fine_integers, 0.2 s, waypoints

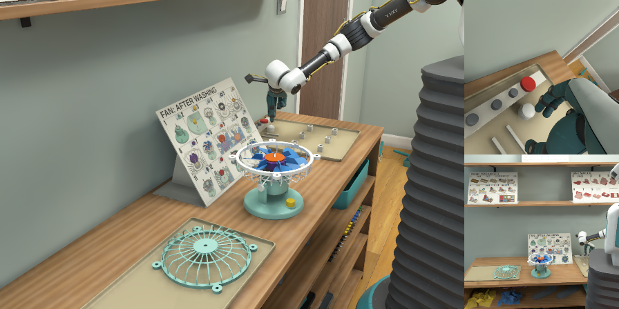R 176 -687 80, 1 0 -100, -70 -71 -1, 40, tips 15 19 125, 24 74 125, 7 74 125, -10 40 66, -22 39 60. Base. Camera 1281 449 627, -57 -71 -41, -78 63 -2
17620,-68681,8024,-29054,11872,-228,4021,1516,1891,12461,2351,7402,12516,654,7421,12497,-990,4026,6584,-2151,3919,5981,0,0,0

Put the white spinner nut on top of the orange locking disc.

15526,-71488,6984,-28459,13407,-78,4009,1532,1887,12384,2374,7420,12612,651,7410,12592,-992,4029,6563,-2080,3925,5936,-26,-21,7
